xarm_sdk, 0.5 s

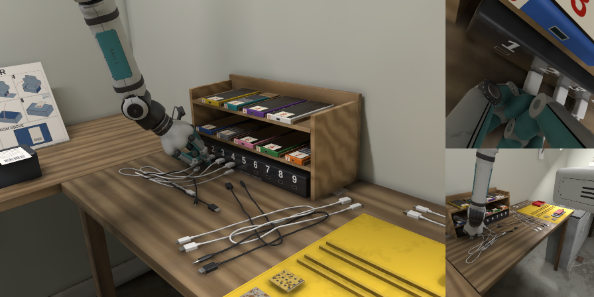R 659 250 13, 65 -9 -76, -19 -98 -5, 3, tips 0 0 139, -20 7 91, 3 13 148, 14 4 116, 11 -7 116. Base. Camera 160 -779 459, 45 82 -34, 86 -50 -7
arm.set_servo_cartesian([659.4, 250.4, 12.8, -176.2, -40.5, -13.6])
arm.set_gripper_position(15)
arm.move_thumb(0.0, -0.1, 139.3)
arm.move_index(-20.4, 7.5, 90.6)
arm.move_middle(3.2, 13.1, 147.7)
arm.move_ring(13.9, 4.4, 115.7)
arm.move_little(11.0, -6.7, 115.8)
base.move(0.0, 0.0, 0.0)

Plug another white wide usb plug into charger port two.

arm.set_servo_cartesian([666.5, 253.3, 15.1, -176.0, -40.9, -13.6])
arm.move_thumb(0.0, 8.5, 133.0)
arm.move_index(-20.1, 6.7, 92.5)
arm.move_middle(4.2, 4.6, 144.9)
arm.move_ring(12.1, -4.9, 109.8)
arm.move_little(14.1, -2.2, 109.9)
base.move(-0.1, 0.0, 0.0)
